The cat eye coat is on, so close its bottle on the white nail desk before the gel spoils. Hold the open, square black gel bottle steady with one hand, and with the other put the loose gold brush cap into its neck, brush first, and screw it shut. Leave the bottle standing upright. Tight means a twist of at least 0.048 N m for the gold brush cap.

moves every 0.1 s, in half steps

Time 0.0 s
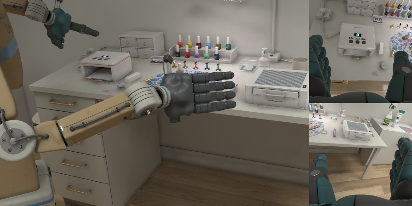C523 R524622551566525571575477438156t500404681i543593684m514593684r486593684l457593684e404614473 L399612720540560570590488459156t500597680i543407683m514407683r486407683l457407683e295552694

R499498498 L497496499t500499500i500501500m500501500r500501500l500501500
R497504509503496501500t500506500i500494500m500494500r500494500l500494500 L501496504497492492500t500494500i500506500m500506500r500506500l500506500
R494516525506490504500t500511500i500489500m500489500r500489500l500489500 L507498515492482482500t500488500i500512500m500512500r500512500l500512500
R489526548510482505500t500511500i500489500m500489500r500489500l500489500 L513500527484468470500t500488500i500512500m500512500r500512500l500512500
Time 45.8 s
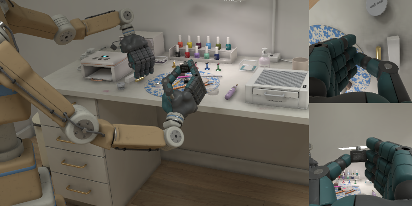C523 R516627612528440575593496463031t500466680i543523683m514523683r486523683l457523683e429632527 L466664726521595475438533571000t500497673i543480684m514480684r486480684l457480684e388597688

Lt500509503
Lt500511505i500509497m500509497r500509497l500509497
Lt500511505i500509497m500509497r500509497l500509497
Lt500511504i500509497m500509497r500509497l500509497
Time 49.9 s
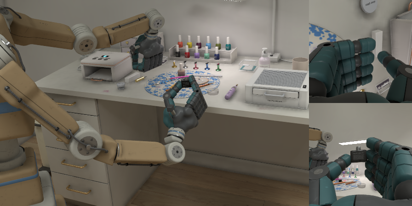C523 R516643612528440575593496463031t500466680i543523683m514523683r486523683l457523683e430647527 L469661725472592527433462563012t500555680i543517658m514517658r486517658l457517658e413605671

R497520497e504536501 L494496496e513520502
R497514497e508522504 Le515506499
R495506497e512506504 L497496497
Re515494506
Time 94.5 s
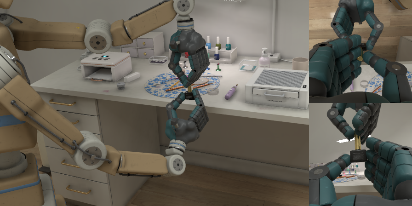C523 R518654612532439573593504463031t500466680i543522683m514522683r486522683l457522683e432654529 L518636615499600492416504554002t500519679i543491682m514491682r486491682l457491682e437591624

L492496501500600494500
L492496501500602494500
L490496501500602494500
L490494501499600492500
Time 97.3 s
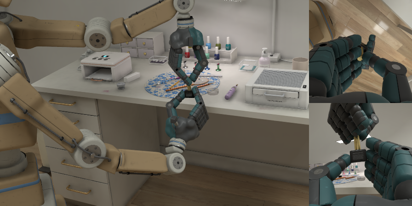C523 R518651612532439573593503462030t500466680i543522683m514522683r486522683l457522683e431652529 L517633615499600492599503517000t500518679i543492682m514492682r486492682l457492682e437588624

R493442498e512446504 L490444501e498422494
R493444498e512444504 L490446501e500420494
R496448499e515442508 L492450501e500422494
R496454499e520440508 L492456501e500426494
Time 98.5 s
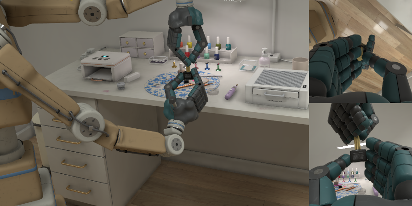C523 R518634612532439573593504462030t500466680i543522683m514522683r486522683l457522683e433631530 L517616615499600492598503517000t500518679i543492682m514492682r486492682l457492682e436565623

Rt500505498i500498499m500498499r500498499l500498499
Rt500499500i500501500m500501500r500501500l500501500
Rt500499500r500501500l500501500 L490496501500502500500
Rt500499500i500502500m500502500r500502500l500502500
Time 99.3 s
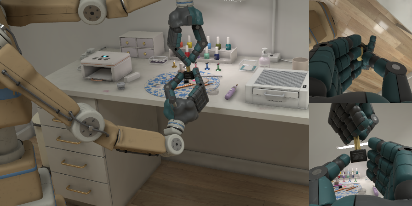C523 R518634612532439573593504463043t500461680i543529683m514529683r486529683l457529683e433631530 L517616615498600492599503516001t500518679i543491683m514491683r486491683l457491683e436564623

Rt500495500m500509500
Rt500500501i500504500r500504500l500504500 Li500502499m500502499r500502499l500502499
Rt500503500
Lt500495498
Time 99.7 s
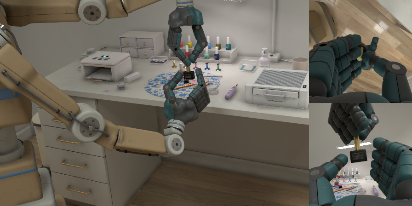C523 R518634612532439573593504463056t500456680i543538683m514538683r486538683l457538683e433631530 L517616615498600492599503516000t500518679i543491683m514491683r486491683l457491683e436564623

hold
R493494498 Li500502499m500503499r500502499l500502499
R490500489t500501500
R485506475 Lt500494498i500503499r500503499l500503499
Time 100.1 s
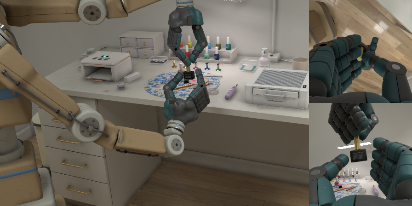C523 R518635611532439573593504463054t500458680i543538683m514538683r486538683l457538683e432632529 L517616615498600492599503516000t500517679i543491683m514491683r486491683l457491683e436564623

R479514463
R473520452
R473524446 L487498511499494498500
R474522448 L485500526499484498500
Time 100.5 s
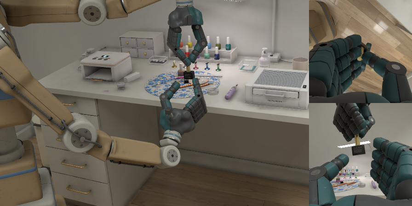C523 R514640601532440573593504463054t500458680i543538683m514538683r486538683l457538683e427637523 L517616616499600492598503518000t500517679i543492683m514492683r486492683l457492683e436566624

R478516461 L488504553501470497500t500493497
R483510474 L487506576501456496500i500503499m500503499r500503499l500503499
R489502487 L487508595499446492500
L486510604499438490500
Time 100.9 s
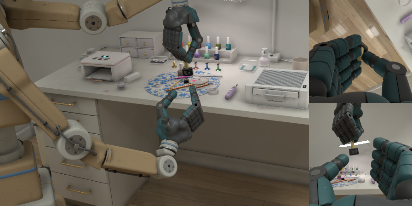C523 R511644594532440573593504463054t500458680i543538683m514538683r486538683l457538683e424639519 L516618631505600493588499548000t500517678i543492683m514492683r486492683l457492683e433577633

L482510605497436486500
L475512603497436486500
L468512599497436486500
L462512595499436484500
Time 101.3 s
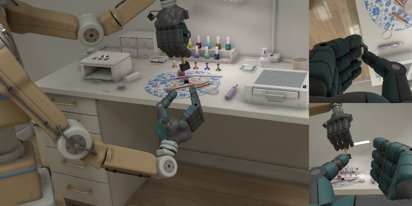C523 R511644594532440573593504463054t500458680i543538683m514538683r486538683l457538683e425639519 L512621652516599496559493581000t500517678i543492683m514492683r486492683l457492683e425591648

L453514592497438484500
L443514587497438484500
L434514581497438484500
R497494497 L431516572495440485500
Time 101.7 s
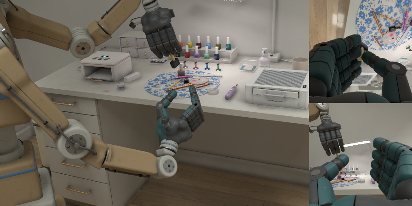C523 R511644595532440573593504463054t500458680i543538683m514538683r486538683l457538683e425639519 L500624674530595507507490599000t500517678i543492683m514492683r486492683l457492683e411606660

L434522560494446489500
L438532548494454494500
L454546532491466505500
L471558520491478516500
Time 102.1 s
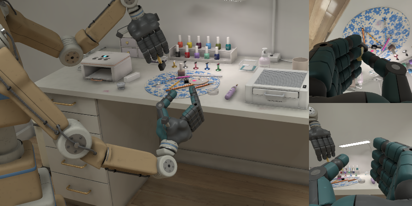C523 R511644595532440573593504463054t500458680i543538683m514538683r486538683l457538683e425639519 L487632686531594513472496596000t500517678i543492683m514492683r486492683l457492683e398615667

L489568510489490525500
L499574503487498530500
L502568499487500530500
L501560497489500525500
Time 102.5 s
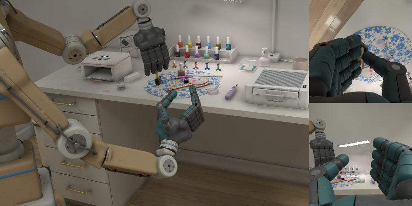C523 R511644595532440573593504463054t500458680i543538683m514538683r486538683l457538683e425639519 L485647687513599506468499595000t500517678i543492683m514492683r486492683l457492683e403611665

L501542497493500517500
L499522496497500509500
L497506497499500504500
hold
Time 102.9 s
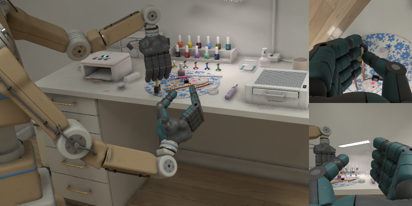C523 R511644595532440573593504463054t500458680i543538683m514538683r486538683l457538683e425639519 L485656687500600500468500595000t500517678i543492683m514492683r486492683l457492683e407608663

hold
hold
hold
hold
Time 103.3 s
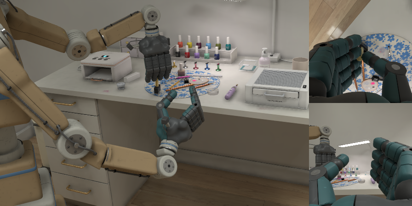C523 R511644595532440573593504463054t500458680i543538683m514538683r486538683l457538683e425639519 L485656687500600500468500595000t500517678i543492683m514492683r486492683l457492683e407608663

hold
hold
hold
hold
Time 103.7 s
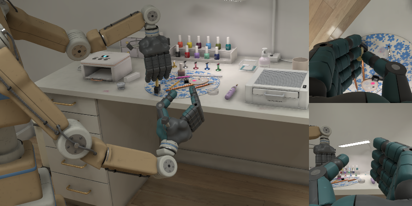C523 R511644595532440573593504463054t500458680i543538683m514538683r486538683l457538683e425639519 L485656687500600500468500595000t500517678i543492683m514492683r486492683l457492683e407608663

L499498496
L499502496
L499504496
L497504497
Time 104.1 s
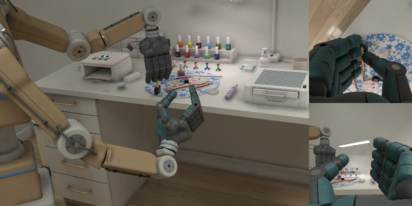C523 R511644595532440573593504463054t500458680i543538683m514538683r486538683l457538683e425639519 L485657687500600500468500595000t500517678i543492683m514492683r486492683l457492683e407608663

L497506497
L498506494
L496508495
L496510495
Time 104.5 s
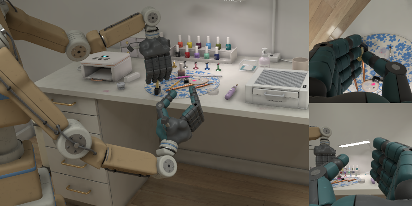C523 R511644594532440573593504463054t500458680i543538683m514538683r486538683l457538683e425639519 L485658687501600501468499595000t500517678i543492683m514492683r486492683l457492683e407608662

hold
L496510495498500501500
R497496499
hold
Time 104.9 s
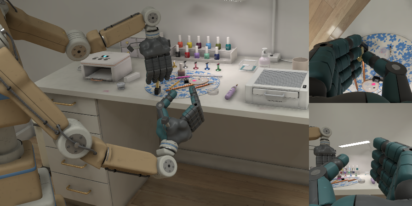C523 R511644595532440573593504463054t500458680i543538683m514538683r486538683l457538683e425639519 L486658687501600500468500595000t500517678i543492682m514492682r486492682l457492682e408608663

Lt500493498
L494504496t500502500i500493501m500493501r500493501l500493501
L494500496t500518502i500482502m500480502r500480502l500482502
L494500496t500526502i500466501m500474501r500474501l500466501
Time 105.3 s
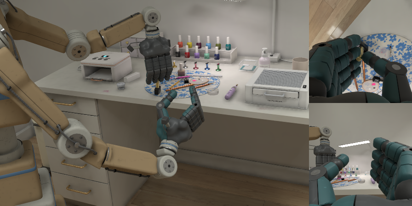C523 R511644595532440573593504463054t500458680i543538683m514538683r486538683l457538683e425639519 L486658687500600500468500595007t500519679i543487683m514487683r486487683l457487683e408608663

Lt500528501m500469500r500469500
Lt500520500i500479499l500479499
L497492497t500512500
L497482499501500497500i500496500m500496500r500496500l500496500
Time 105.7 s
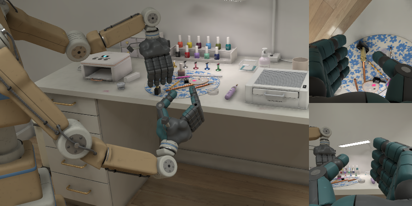C523 R511644595532440573593504463054t500458680i543538683m514538683r486538683l457538683e425639519 L485659687500600500468500595058t500542680i543459684m514459684r486459684l457459684e407609663

L497468499503500495500
L495456497503498491500
L494446496504498488500
L497442491506500485500
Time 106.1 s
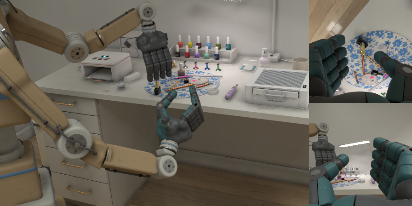C523 R511644595532440573593504463054t500458680i543538683m514538683r486538683l457538683e425639519 L485650687507600503467500594064t500546680i543456684m514456684r486456684l457456684e404610664

L501446483507500483500
L504450475509500478500
L507454470508500474500
L508456466508500472500
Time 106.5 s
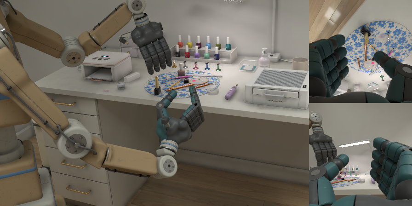C523 R511644595532440573593504463054t500458680i543538683m514538683r486538683l457538683e425639519 L487639682524597509467499594064t500546680i543456684m514456684r486456684l457456684e400615664

L509458463509500472500
L509458463509500472500
L508458466509500472500
L506468473508502478500
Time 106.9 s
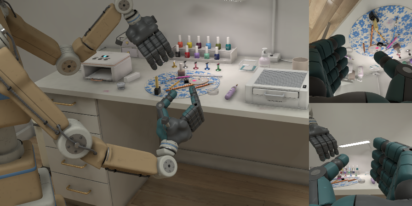C523 R511644595532440573593504463054t500458680i543538683m514538683r486538683l457538683e425639519 L489631676542590515467500594064t500546680i543456684m514456684r486456684l457456684e396623659

L504478480504502486500
L501488489502500493500
L499494496
hold
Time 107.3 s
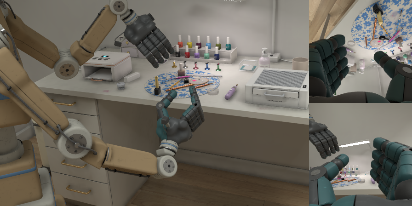C523 R511644595532440573593504463054t500458680i543538683m514538683r486538683l457538683e425639519 L490627672550585518467499594064t500546680i543456684m514456684r486456684l457456684e395625657

hold
hold
hold
L499496498
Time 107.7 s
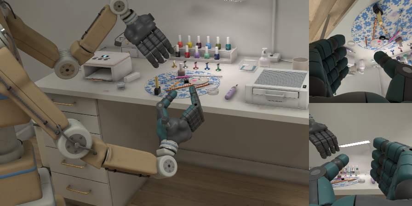C523 R511644595532440573593504463054t500458680i543538683m514538683r486538683l457538683e425639519 L490627673550585518467500594064t500546680i543456684m514456684r486456684l457456684e395625657

L501496497
hold
hold
hold
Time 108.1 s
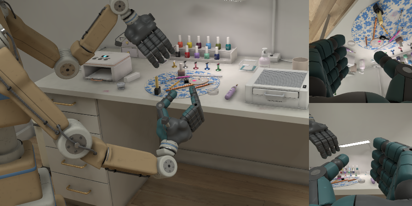C523 R511644595532440573593504463054t500458680i543538683m514538683r486538683l457538683e425639519 L491627672550585518467500594064t500546680i543456684m514456684r486456684l457456684e395624657

hold
hold
hold
hold
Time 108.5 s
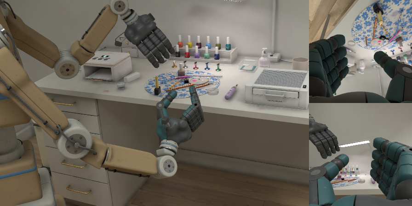C523 R511644595532440573593504463054t500458680i543538683m514538683r486538683l457538683e425639519 L491627672550585518467500594064t500546680i543456684m514456684r486456684l457456684e395624657

hold
hold
hold
hold
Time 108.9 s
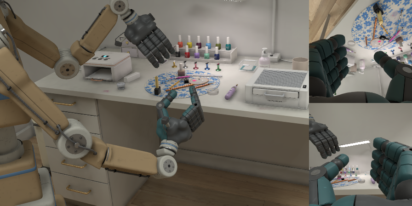C523 R511644595532440573593504463054t500458680i543538683m514538683r486538683l457538683e425639519 L491627672550585518467500594064t500546680i543456684m514456684r486456684l457456684e395624657

hold
hold
hold
hold
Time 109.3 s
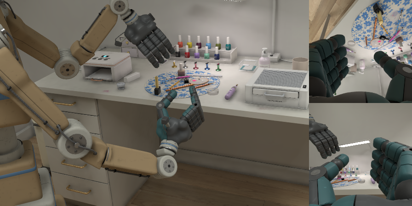C523 R511644595532440573593504463054t500458680i543538683m514538683r486538683l457538683e425639519 L491627672550585518467500594064t500546680i543456684m514456684r486456684l457456684e395624657

done
